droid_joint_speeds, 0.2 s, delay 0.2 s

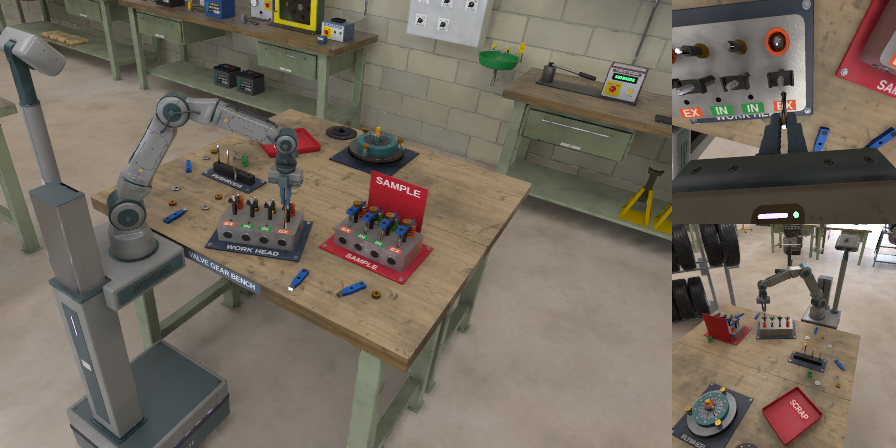R joints 33 25 -22 88 9 70 -80, 406 -393 1156, -1 0 -100, 40 -92 -1, 7. Torso joints 588. Base. Camera -781 -1297 2050, 72 42 -55, 54 -84 6

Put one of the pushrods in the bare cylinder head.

[0.01, 0.06, 0.02, 0.13, 0.02, -0.18, -0.02, 1.00, 0.000, 0.000, 0.000, 0.00]
